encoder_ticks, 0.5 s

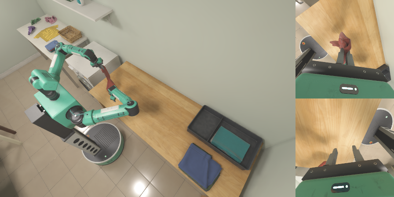R joints 94 41 -113 124 -98 60 -27, 446 -107 159, 0 21 -98, -94 -35 -7, 49. L joints 109 35 -88 112 97 -89 127, 538 94 422, 23 -8 -97, 73 -65 22, 7. Torso joints 712. Base. Camera 143 -981 1415, 35 41 -84, 66 -75 -8
3112,2510,766,3456,931,2727,1739,49,3285,2450,1047,3322,3151,1038,3488,7,712,0,0,2048

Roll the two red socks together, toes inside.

3113,2511,766,3456,932,2728,1739,49,3329,2409,1065,3247,3163,1032,3594,7,712,0,0,2048
